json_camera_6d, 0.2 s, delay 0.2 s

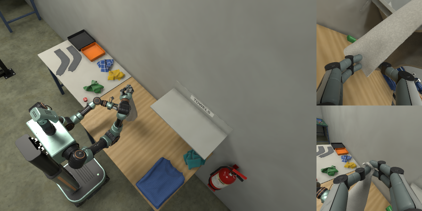R -231 -136 1628, 0 -69 72, 97 -17 -17, 0, tips 0 -4 141, 12 8 145, -12 9 145. L -320 34 1954, 94 31 13, 4 27 -96, 30, tips 0 23 144, 12 -24 145, -12 -24 145. Base. Camera 1944, 10 -50 -86
{"right": {"position": [-0.231, -0.136, 1.628], "rotation": [-0.239, -0.703, -0.670, 0.971, -0.170, -0.168], "gripper": 0.000, "thumb": [0.000, -0.004, 0.141], "index": [0.012, 0.008, 0.145], "middle": [-0.012, 0.009, 0.145]}, "left": {"position": [-0.320, 0.034, 1.954], "rotation": [0.334, -0.912, -0.237, 0.040, 0.265, -0.963], "gripper": 0.030, "thumb": [0.000, 0.023, 0.144], "index": [0.012, -0.024, 0.145], "middle": [-0.012, -0.024, 0.145]}, "base": [0.000, 0.000, 0.000]}

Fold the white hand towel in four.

{"right": {"position": [-0.231, -0.136, 1.628], "rotation": [-0.238, -0.703, -0.670, 0.971, -0.169, -0.168], "gripper": 0.000, "thumb": [0.000, 0.017, 0.127], "index": [0.012, -0.014, 0.133], "middle": [-0.012, -0.013, 0.134]}, "left": {"position": [-0.320, 0.034, 1.954], "rotation": [0.334, -0.912, -0.237, 0.041, 0.265, -0.963], "gripper": 0.000, "thumb": [0.000, -0.008, 0.130], "index": [0.012, 0.004, 0.136], "middle": [-0.012, 0.002, 0.136]}, "base": [0.000, 0.000, 0.000]}
